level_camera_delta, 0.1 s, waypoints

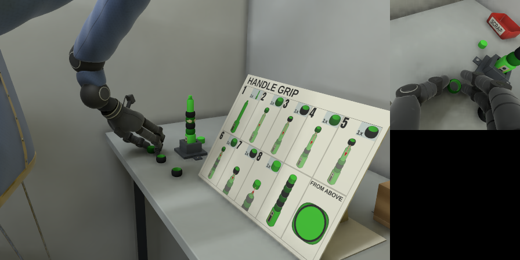R -139 404 1061, 47 73 51, 85 -22 -47, 22, tips 0 -23 177, 15 20 178, -15 23 178. Camera 431, 0 32 95, 100 0 0

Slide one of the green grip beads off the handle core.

R500500498500497500502t500499500i500502500m500502500
